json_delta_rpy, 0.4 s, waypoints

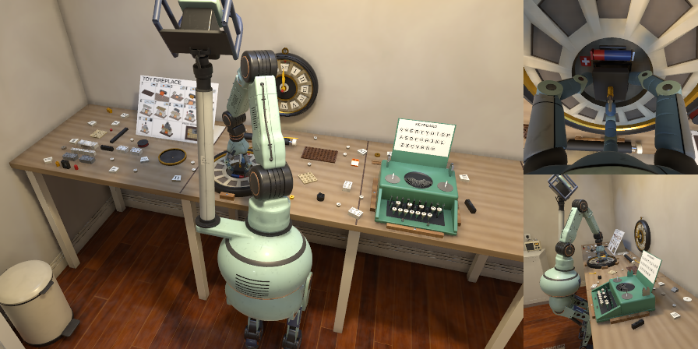R 287 225 821, 6 -4 -100, 50 87 -1, 55, tips 0 -36 147, 31 17 147, -31 18 147. Base. Camera -1066 -276 1858, 77 23 -60, 27 -96 -2

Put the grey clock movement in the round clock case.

{"arm": {"position": {"x": -1.6, "y": 2.4, "z": -4.7}, "rotation": {"roll": -0.7, "pitch": -0.4, "yaw": 0.0}, "grip": 0.29, "thumb": {"thumb_x": 0.0, "thumb_y": 5.8, "thumb_z": -1.3}, "index": {"index_x": -5.4, "index_y": -5.3, "index_z": -1.8}, "middle": {"middle_x": 6.2, "middle_y": -3.7, "middle_z": -1.7}}, "base": {"forward": -0.2, "left": -0.1, "turn_left": 0.0}}
